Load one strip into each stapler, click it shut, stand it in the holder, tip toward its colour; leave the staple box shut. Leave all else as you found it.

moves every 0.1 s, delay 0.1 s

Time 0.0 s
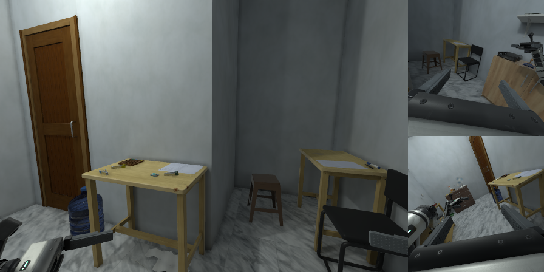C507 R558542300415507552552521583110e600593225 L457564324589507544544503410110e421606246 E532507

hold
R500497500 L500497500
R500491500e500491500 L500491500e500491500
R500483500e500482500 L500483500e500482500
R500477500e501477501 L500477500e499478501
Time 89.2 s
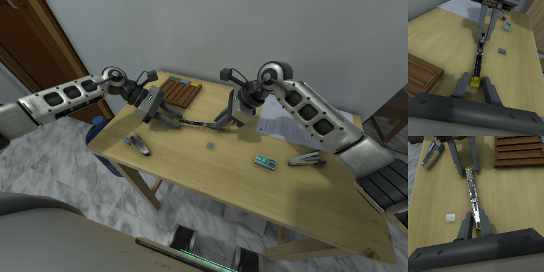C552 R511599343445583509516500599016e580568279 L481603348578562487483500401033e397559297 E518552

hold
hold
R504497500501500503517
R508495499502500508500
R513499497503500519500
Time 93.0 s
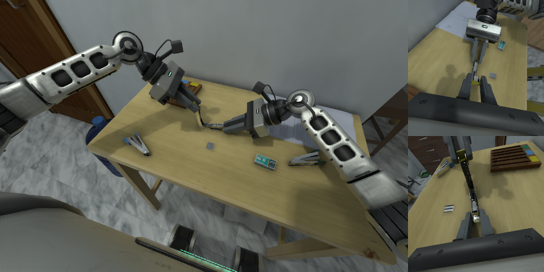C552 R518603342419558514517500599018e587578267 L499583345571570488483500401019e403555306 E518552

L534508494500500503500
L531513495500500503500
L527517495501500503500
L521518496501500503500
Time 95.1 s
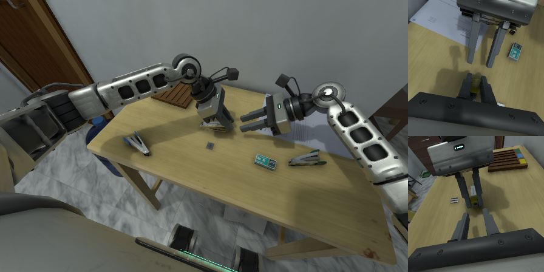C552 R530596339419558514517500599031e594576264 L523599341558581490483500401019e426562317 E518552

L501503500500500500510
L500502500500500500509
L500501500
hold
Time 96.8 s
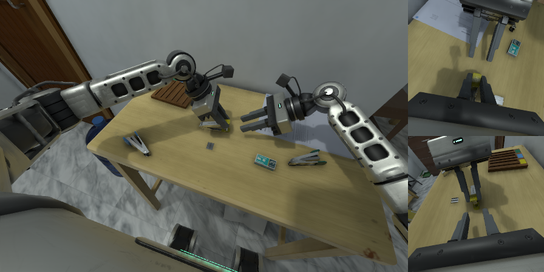C552 R530596339419557514517500599031e594576263 L519597341557582490483500401018e423561316 E518552

L500500500500500500496
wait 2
L500489501
L499479502500498500500
L495477510500492500500
L489481519500485500500
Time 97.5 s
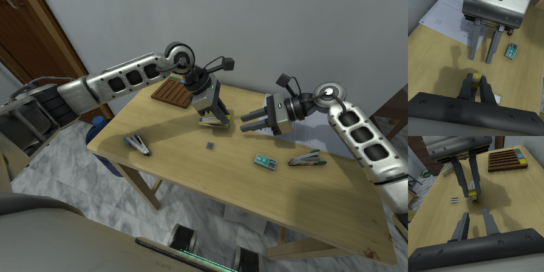C552 R530596339419557514517500599031e594576263 L518591342557582492486500401018e422559317 E518552

L482485532500477500500
L477488541500470500500
L474490545500466500500
L473490545500465500500
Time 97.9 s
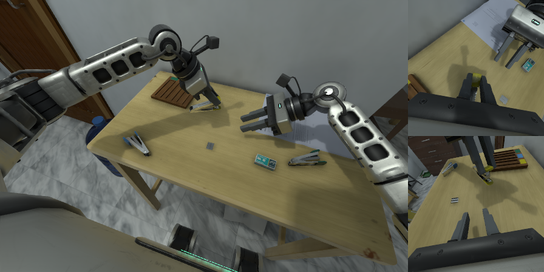C552 R530596339419557514517500599031e594576263 L510585357556582514524500403018e417555316 E518552

L472490546501464500500
L471490546501464500500e499490503
L471491544500465500500
L472492541500467500500
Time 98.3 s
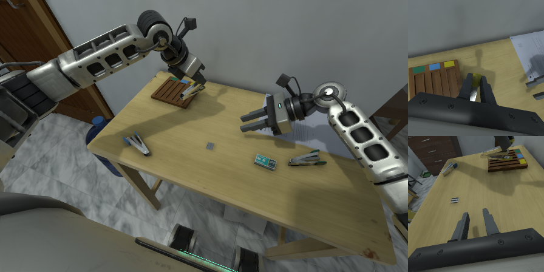C552 R530596339419557514517500599031e594576263 L497581377541581541571500429018e415552316 E518552

L478497533500473500500
L484502523500481500500
L492508512500490501500
L497511504
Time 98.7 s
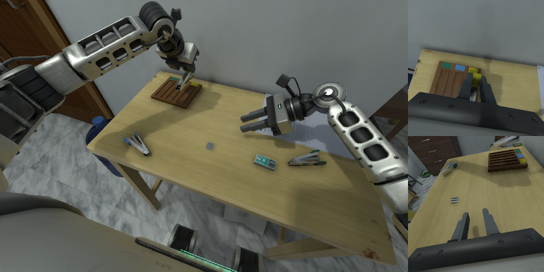C552 R530596339419557514517500599031e594576263 L488580390524581553591500459018e418550319 E518552

L500508500
L500503499500500500500
hold
hold
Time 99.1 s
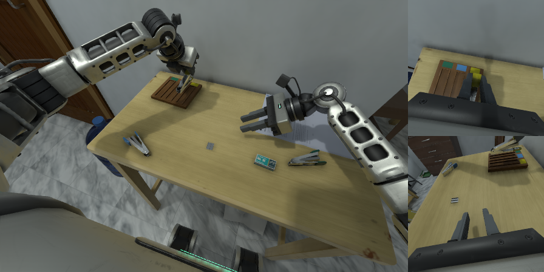C552 R530596339419557514517500599031e594576263 L488583391523582553592500460018e419551318 E518552

L500511500
L500522500
L501522500
L500515500
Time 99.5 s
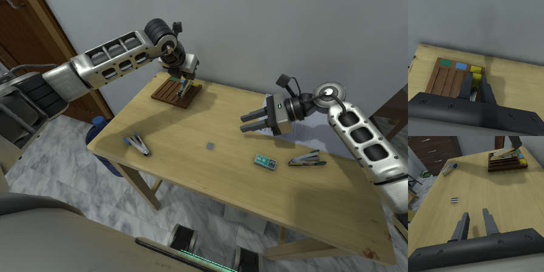C552 R530596339419557514517500599031e594576263 L488589391523582553592500460018e419553318 E518552

L500511500
L500509499
hold
L500501500500500500510
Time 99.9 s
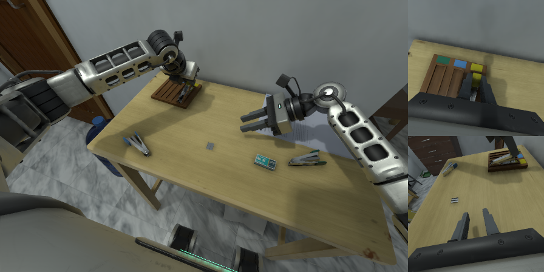C552 R530596339419557514517500599031e594576263 L488594391523582553592500460018e419556317 E518552

hold
hold
hold
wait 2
L500490500500501500500
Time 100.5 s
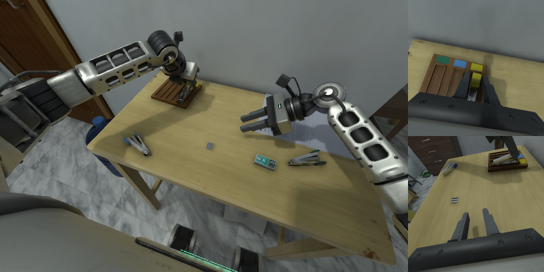C552 R530596339419557514517500599031e594576263 L488594391523582553592500460028e419556317 E518552

L499481498500502500500
L496481492500508500500
L493488484500516501507
L488494474500525502500
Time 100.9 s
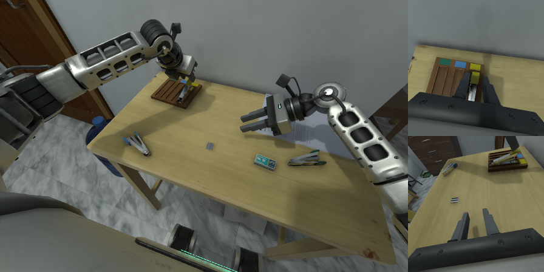C552 R530596339419557514517500599031e594576263 L487587388528582551587501452028e417553317 E518552

L484500466499532503500
L482503462499535503500
L481504461499536503500
L481504461499536503500
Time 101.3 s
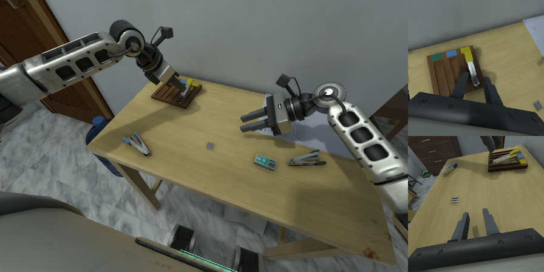C552 R530596339419557514517500599031e594576263 L480587373544584533555504417035e403549309 E518552

L480504461499536502500
L479504460499537503500
L478504459499537503500
L478503460499537503500
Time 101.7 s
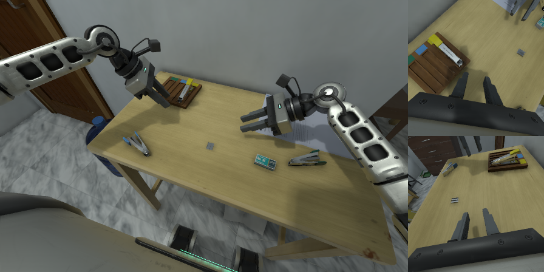C552 R530596339419557514517500599031e594576263 L471589356551586506503505400035e394546301 E518552

L477504460499537503500
L477504460499536503500
L476504460499536503500
L475503461499537504500
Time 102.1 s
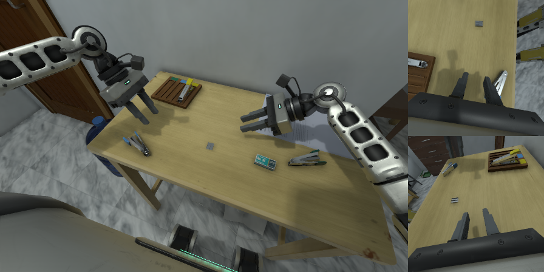C552 R530596339419557514517500599031e594576263 L461590338543588479451504413035e390543297 E518552

L476503464499534504500
L485502478499521502500
L495501492499508501500
L499501499
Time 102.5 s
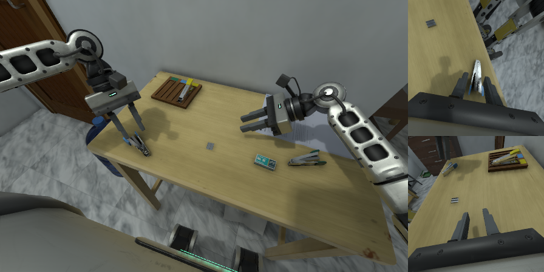C552 R530596339419557514517500599031e594576263 L453591326528589465421501439035e387541294 E518552

hold
L501502498
L510510487
L517519477
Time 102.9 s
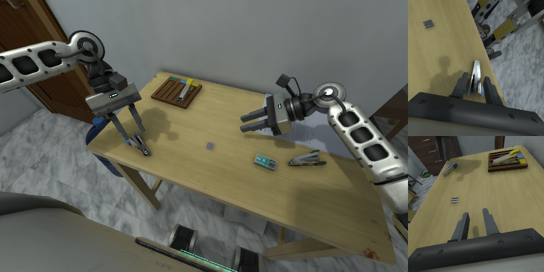C552 R530596339419557514517500599031e594576263 L454592325528589464420500439035e388541294 E518552

L515521479
L509518487
L504517494
L502515498
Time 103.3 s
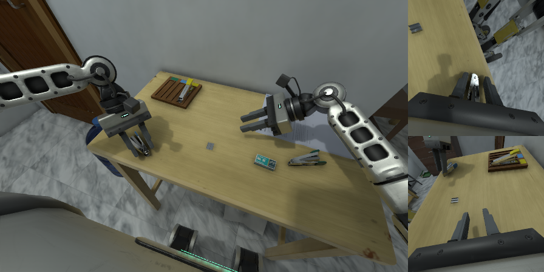C552 R530596339419557514517500599031e594576263 L460601317527589464420500439035e388543294 E518552

L500509500
hold
hold
L500500500500500500495
hold
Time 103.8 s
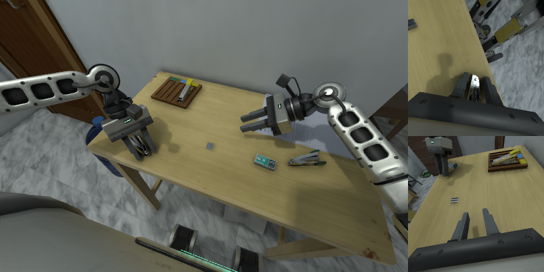C552 R530596339419557514517500599031e594576263 L460604317528589464420500439035e388545294 E518552

hold
L500500500500500500495
hold
L500500500500500500495
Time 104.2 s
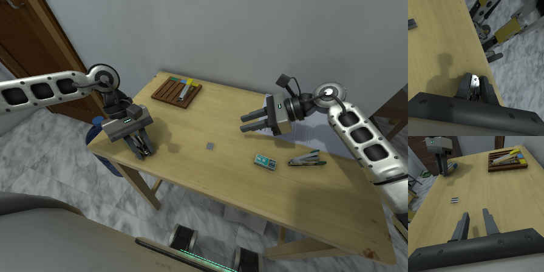C552 R530596339419557514517500599031e594576263 L460604317528589464420500439025e388545294 E518552

hold
L500500500500500500495
hold
L500500500499500500495
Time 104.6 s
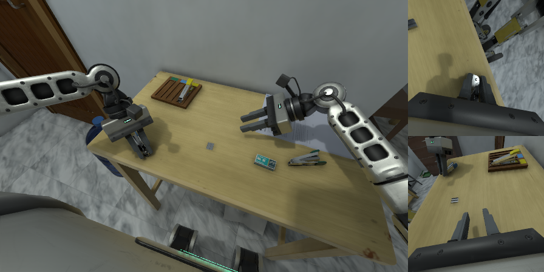C552 R530596339419557514517500599031e594576263 L460604317528589464420500439017e388545294 E518552

hold
L500500500500500500495
hold
hold
R497495499494508502500 L500491500
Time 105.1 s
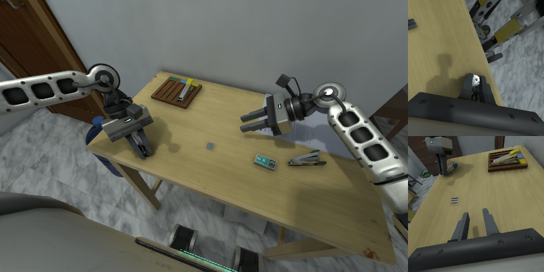C552 R530596339419557514517500599031e594576263 L460604317528589463420500439016e388545294 E518552

R494491497489515504500 L501483501500499501500
R494489496487516505500e502507490 L505482503498494502500
R494490496487516505500 L510485506495487502500
R493489496487517505500 L516490510492479503500e506501509
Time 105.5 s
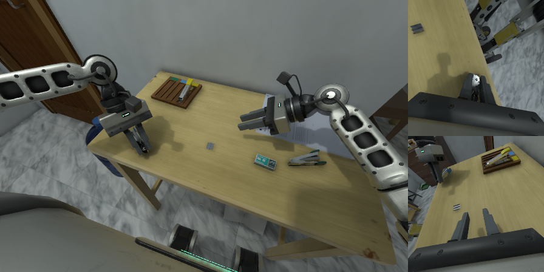C552 R528593338420556520533514593031e595577261 L461598318528589464423498436016e388544294 E518552

R494489496487517505500 L521494513490472505500
R495490496487517506500 L523496514489469505500
R495490496487517506500 L523497515489468505500
R494490496487516505500 L524496515489468505500
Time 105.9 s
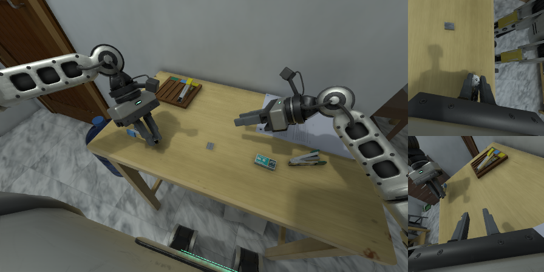C552 R525588337422554530553535577031e597579257 L469595323537585463453483413016e392545299 E518552

R495490496487516505500 L524496515488468506500
R495490496487517505500 L523497516488468506500
R495490496487517505500 L523497516489468505500
R494490496487516505500 L523497516489467505500
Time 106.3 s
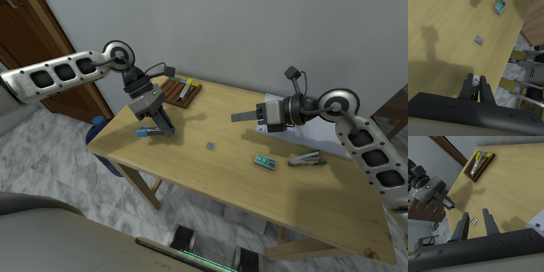C552 R523583335426555539567552553031e597579255 L479593330546583468501464407016e397548303 E518552

R494491496487516505500 L523497516488467506500
R495490496487517505500 L523497516488468506500
R495490495487517505500 L522497516489468506500
R495490495487517505500 L521497516489468506500
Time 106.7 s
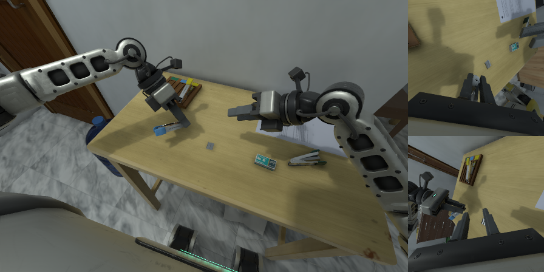C552 R521579333433558545572565523031e596580256 L490592337553582478547451427016e402550307 E518552

R495491495487517505500 L522497517488468505500
R494491495487517505500 L522498516488467505500
R495491495487516505500e485503509 L521498516488467506500
R495491495487516505500 L521497516489468506500
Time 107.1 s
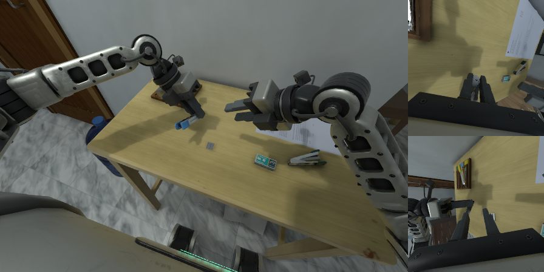C552 R518575331441563550569572491031e591581259 L499591344554584490578446468016e408551312 E518552

R495492496488516505500 L521498516489468506500
R494496500490513504500 L520498516488467505500
R494501504493509503500 L519497515489469505500
R494507509 L511498509493481503500
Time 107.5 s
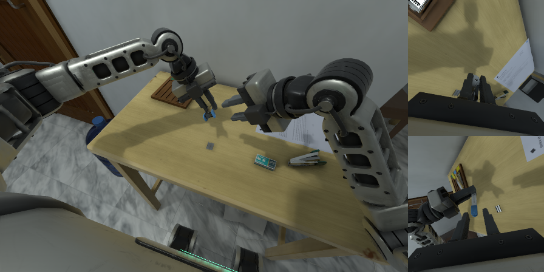C552 R516572329447568551558573463031e585582264 L509590351549587500586452518016e418551318 E518552

R495510511499501500500 L504499503
R496507508
L500500499
R500500500
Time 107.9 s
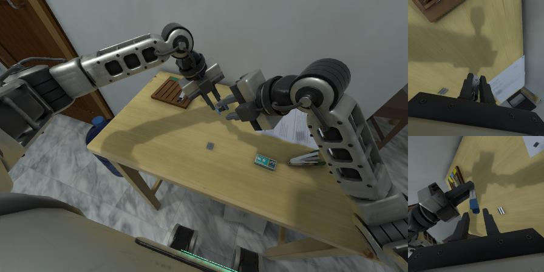C552 R514575333449569551556572459031e582582265 L512590354546589503583456535016e423551320 E518552

hold
R500501500
R499504504500499500500
R498508509
